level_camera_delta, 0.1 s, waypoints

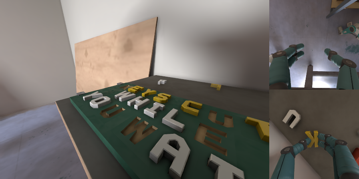R 665 82 58, 0 100 -1, -94 0 -34, 16, tips 0 -17 145, 12 17 146, -12 17 146. L -546 -23 268, 0 100 0, 70 0 -71, 56, tips 0 37 145, 12 -35 147, -12 -36 146. Base. Camera 130, 0 34 94, 100 0 0

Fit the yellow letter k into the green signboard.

R443473519500510500486t500512495i500491497m500491497 L500500500500500500499t500500500i500499500m500500500 B500500500
